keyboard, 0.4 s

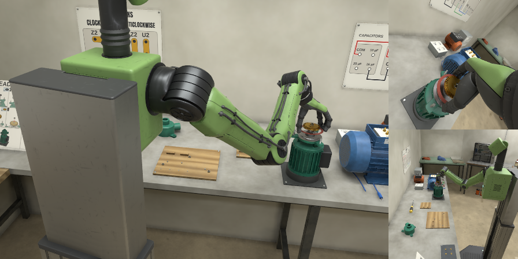R 440 566 1124, 3 100 -1, 96 -2 29, 82, tips 15 0 124, 21 99 126, 4 97 125, -12 93 122. Base. Camera 767, 1 46 89, 100 -2 0

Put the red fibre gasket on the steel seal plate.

> f9 q1 x15
